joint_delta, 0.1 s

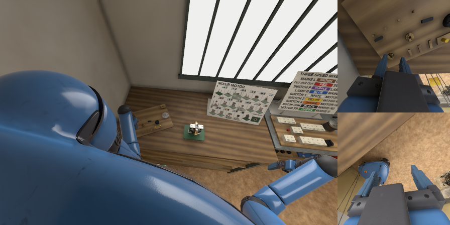R joints 31 15 99 0 -113 -31, 452 -440 202, 0 0 -100, 0 -100 0, 94. L joints 48 -3 99 0 -95 -38, 305 464 77, 0 0 -100, 18 -98 0, 36. Torso joints 830. Base. Head 30 58. Camera 90 35 921, 46 26 -85, 50 -87 0

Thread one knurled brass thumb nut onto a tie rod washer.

R500500499500500500500 L522490491498520509500 B500500500
